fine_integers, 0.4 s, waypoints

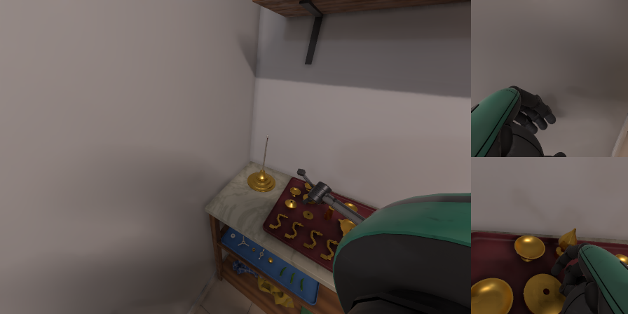R 374 -600 19, 34 -5 -94, 1 -100 6, 40, tips 15 9 116, 15 84 117, 7 44 74, -10 40 66, -21 38 59. L 268 230 -13, -3 4 -100, -100 5 3, 39, tips 15 -20 124, 21 -74 125, 4 -74 126, -12 -75 122, -28 -76 109. Base. Head -28 33. Camera 89 -42 604, 73 -39 -56, -46 -89 1
37401,-59953,1879,30412,237,5319,4047,1508,871,11592,1531,8449,11700,665,4388,7442,-1027,4004,6562,-2130,3849,5939,26814,22996,-1329,-21648,22664,850,3896,1474,-1965,12427,2096,-7362,12542,412,-7362,12551,-1241,-7463,12170,-2756,-7647,10921,0,0,0,-4805,5784

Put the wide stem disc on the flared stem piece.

37442,-59930,1012,30397,240,5358,4021,1437,918,11664,1489,8484,11701,663,4389,7452,-1034,4001,6570,-2096,3854,5945,26775,23015,-1322,-21647,22664,843,3894,1484,-1932,12448,2093,-7382,12545,414,-7368,12516,-1245,-7496,12166,-2750,-7658,10913,-16,6,-5,-4797,5767
